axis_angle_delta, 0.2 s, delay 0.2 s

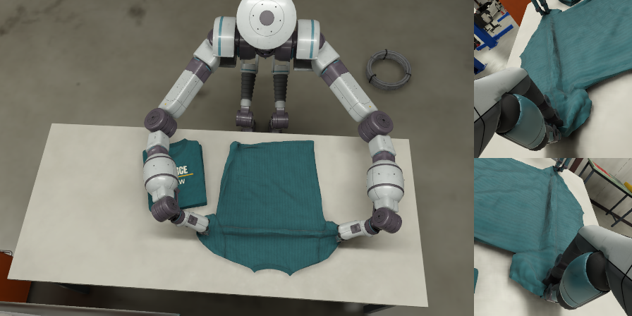R 933 -239 851, 0 0 -100, 25 97 0, 0, tips 21 48 154, 31 63 155, 6 61 154. L 924 387 853, 0 1 -100, -26 97 1, 0, tips 20 -50 153, 31 -66 156, 6 -58 151. Base. Camera 1399 15 2638, -41 -6 -91, -8 100 -3

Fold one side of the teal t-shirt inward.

right position: 0.4 -0.2 -2.4; thumb: 0.4 3.5 -1.5; index: -0.3 -2.3 -1.0; middle: 0.0 -0.9 -0.5
left position: 0.3 0.2 -2.3; thumb: 0.6 -3.3 -1.5; index: -0.3 2.6 -1.2; middle: 0.0 0.3 -0.2
base: 0.0 0.0 0.0
